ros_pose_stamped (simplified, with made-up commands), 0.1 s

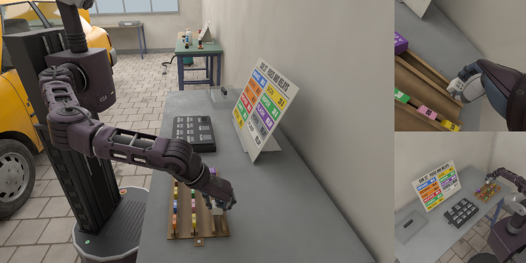R 642 -345 53, 0 0 -100, 96 29 0, 23, tips 13 20 104, 20 56 105, 5 55 105, -8 34 53, -18 33 48. Base. Camera 698 -755 526, -22 83 -51, 97 24 -2
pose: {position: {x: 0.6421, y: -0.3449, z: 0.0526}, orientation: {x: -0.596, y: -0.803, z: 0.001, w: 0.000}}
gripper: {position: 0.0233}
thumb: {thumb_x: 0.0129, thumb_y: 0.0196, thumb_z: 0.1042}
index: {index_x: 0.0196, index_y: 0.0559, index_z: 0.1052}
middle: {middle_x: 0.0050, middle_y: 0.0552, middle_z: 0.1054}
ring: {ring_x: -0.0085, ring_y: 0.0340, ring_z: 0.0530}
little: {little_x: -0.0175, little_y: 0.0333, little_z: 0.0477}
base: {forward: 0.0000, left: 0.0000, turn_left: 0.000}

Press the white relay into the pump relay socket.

pose: {position: {x: 0.6378, y: -0.3261, z: 0.0836}, orientation: {x: -0.596, y: -0.803, z: 0.001, w: 0.000}}
gripper: {position: 0.0087}
thumb: {thumb_x: 0.0136, thumb_y: 0.0334, thumb_z: 0.1006}
index: {index_x: 0.0186, index_y: 0.0479, index_z: 0.1034}
middle: {middle_x: 0.0050, middle_y: 0.0461, middle_z: 0.1029}
ring: {ring_x: -0.0085, ring_y: 0.0341, ring_z: 0.0518}
little: {little_x: -0.0171, little_y: 0.0333, little_z: 0.0465}
